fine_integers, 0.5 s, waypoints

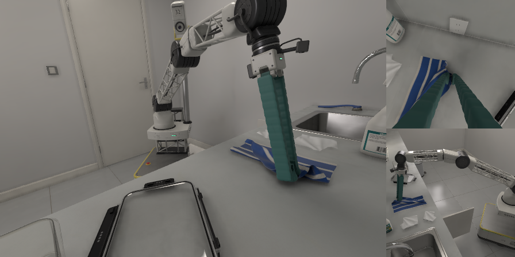R 1134 616 828, 15 20 -97, 80 -60 0, 11. Camera 1570 406 1086, -95 -9 -30, -8 100 -5
113361,61608,82832,-26918,-13389,-3448,1056

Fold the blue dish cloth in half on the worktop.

112531,62272,82586,-26911,-13379,-3494,0
